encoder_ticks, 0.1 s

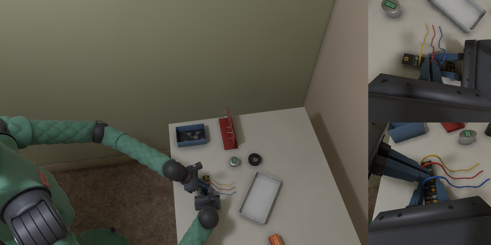R joints -6 31 2 113 -111 61 -44, 665 -323 16, 54 63 -56, 76 -65 1, 29. L joints 44 6 -73 99 -160 73 41, 669 -308 45, 47 -41 -78, -65 -76 1, 4. Torso joints 730. Camera 243 -839 1426, 34 50 -79, 75 -65 -9
1985,2406,2066,3337,783,2741,1546,29,2552,2111,1213,3169,231,2880,2514,4,730

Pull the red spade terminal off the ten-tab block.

1985,2405,2059,3331,774,2743,1546,0,2560,2107,1216,3174,241,2900,2513,0,729
